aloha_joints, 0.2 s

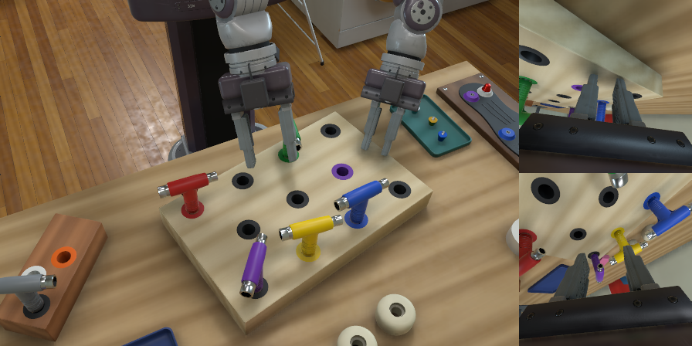R joints -12 35 9 82 -14 22 44, 638 -91 161, 54 2 -84, 30 93 22, 50. L joints 3 26 45 70 70 28 -106, 593 119 63, 46 -42 -78, 68 74 0, 24. Torso joints 700. Camera 1090 -256 690, -61 20 -76, 32 95 -1
[0.053, 0.450, 0.785, 1.217, 1.222, 0.488, -1.855, 0.25, -0.202, 0.611, 0.161, 1.432, -0.237, 0.384, 0.772, 0.53, 0.700]

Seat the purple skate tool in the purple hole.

[0.050, 0.456, 0.787, 1.213, 1.224, 0.483, -1.858, 0.26, -0.112, 0.721, 0.120, 1.306, -0.032, 0.375, 0.640, 0.53, 0.700]
